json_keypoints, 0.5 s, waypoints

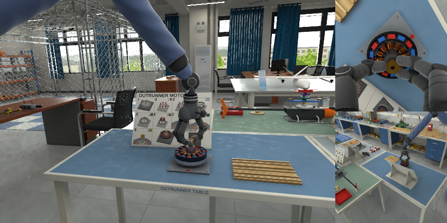R 42 -1060 87, 0 0 -100, -17 99 0, 18, tips 0 -21 158, 15 19 159, -15 21 160. Base. Camera -763 -633 441, 90 -36 -23, -38 -92 -4
{"arm": {"points": [42.0, -1060.0, 206.8, 45.5, -1078.9, 86.8, 39.2, -1041.3, 86.7], "thumb": [0.0, -20.6, 158.0], "index": [15.2, 19.2, 159.4], "middle": [-15.2, 20.9, 159.5]}, "base": [0.0, 0.0, 0.000]}

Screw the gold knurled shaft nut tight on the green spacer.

{"arm": {"points": [42.0, -1060.5, 206.2, 32.9, -1066.8, 86.2, 51.7, -1052.9, 86.3], "thumb": [0.0, -18.8, 157.0], "index": [15.2, 16.5, 158.5], "middle": [-15.2, 17.8, 158.0]}}
